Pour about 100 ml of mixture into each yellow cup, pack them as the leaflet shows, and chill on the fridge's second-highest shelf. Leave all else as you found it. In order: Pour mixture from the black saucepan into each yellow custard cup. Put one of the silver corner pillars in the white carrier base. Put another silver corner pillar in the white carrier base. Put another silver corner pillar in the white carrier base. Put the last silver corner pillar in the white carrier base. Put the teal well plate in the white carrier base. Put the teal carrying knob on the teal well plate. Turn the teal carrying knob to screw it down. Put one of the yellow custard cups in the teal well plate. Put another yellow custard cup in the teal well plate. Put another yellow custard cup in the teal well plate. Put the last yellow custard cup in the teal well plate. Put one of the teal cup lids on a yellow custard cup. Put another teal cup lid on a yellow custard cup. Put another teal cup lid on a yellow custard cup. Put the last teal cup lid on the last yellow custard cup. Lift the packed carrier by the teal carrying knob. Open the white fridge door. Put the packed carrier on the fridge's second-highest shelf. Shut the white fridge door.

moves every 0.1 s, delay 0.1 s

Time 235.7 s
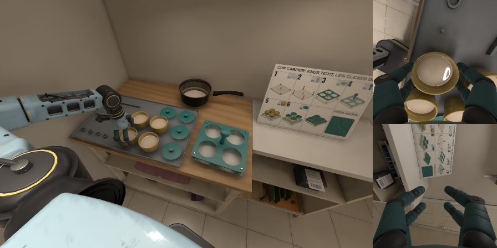C548 R636594272543520588509402518036t519474631i519526631m481526631r481474631e572603163 L433634351500600500493500600076t519547631i519454631m481454631r481546631e391551293 E532549

Lt500484500i500522499m500524499r500478499
hold
hold
Lm500522498
hold
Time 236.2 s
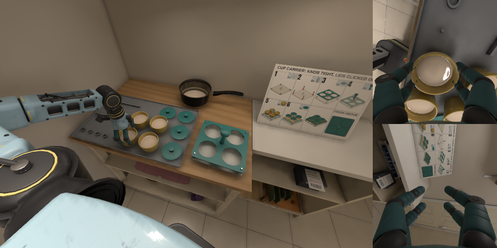C548 R636594272543520588509402518036t519474631i519526631m481526631r481474631e572603163 L433634351500600500494500600072t519544631i519456631m481456631r481544631e391551293 E532549

hold
L500495499
L500489499
L500478500
L501468499
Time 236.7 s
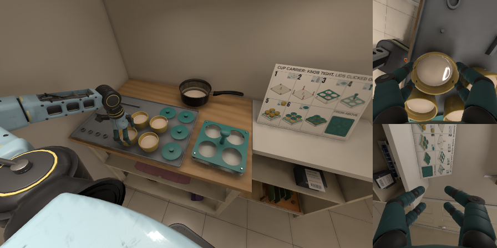C548 R636594272543520588509402518036t519474631i519526631m481526631r481474631e572603162 L433632351500600500493500600072t519544631i519456631m481456631r481544631e390551292 E532549

L505460499
L511458497500499500500
L523466495500497500500
L535476493500496500500
L548487491499495500500
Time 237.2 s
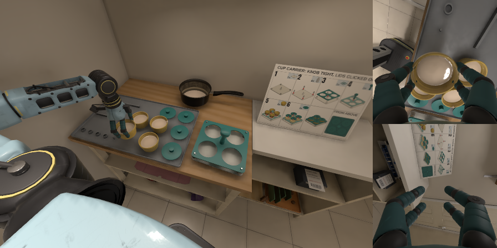C548 R636594272543520588509402518036t519474631i519526631m481526631r481474631e572604163 L437617350500600501492499600072t519544631i519456631m481456631r481544631e390550292 E532549

L555494489499494500500
L559498488500493500500
L559499488500493500500
L559499488500493499500
L559499487500493499500
